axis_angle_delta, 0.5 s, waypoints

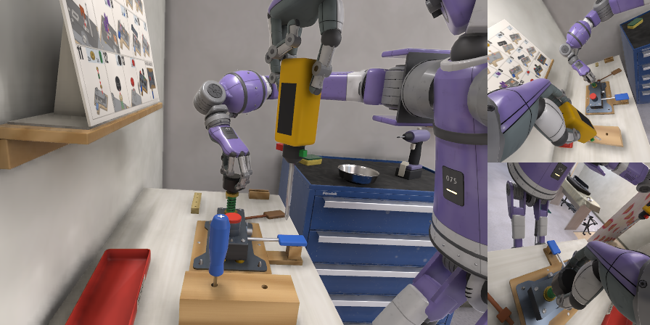R 457 -212 158, 0 0 -100, -52 85 0, 45, tips 15 16 124, 24 76 125, 7 76 125, -10 40 63. L 425 115 408, -1 2 -100, -44 90 2, 35, tips 15 -20 124, 24 -71 126, 6 -70 126, -10 -43 56. Base. Camera 552 501 403, -16 -95 -26, -99 14 9

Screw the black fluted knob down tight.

right position: 0.0 0.1 0.0; rotation: -0.01 -0.01 -1.00 26.2; gripper: 2.9; thumb: 0.2 2.3 -0.4; index: -0.1 -1.1 -0.2; middle: -0.1 -1.1 -0.2; ring: 0.0 0.1 -0.5
left position: 0.0 0.0 0.1; gripper: 2.0; thumb: 0.5 -4.5 -1.8; index: -0.3 2.4 -0.9; middle: 0.0 2.0 -0.8; ring: 0.0 0.0 0.0
